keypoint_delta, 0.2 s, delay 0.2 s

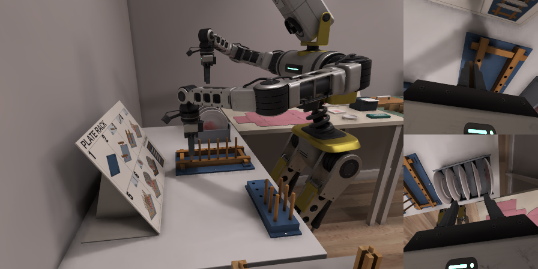R 22 165 1210, 0 100 0, -10 0 100, 58. L -49 362 793, 0 100 0, -10 0 99, 8. Base. Camera 447, -1 35 94, 100 3 0

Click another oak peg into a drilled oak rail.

R500500500 L498500501500500493498500509 B500500500
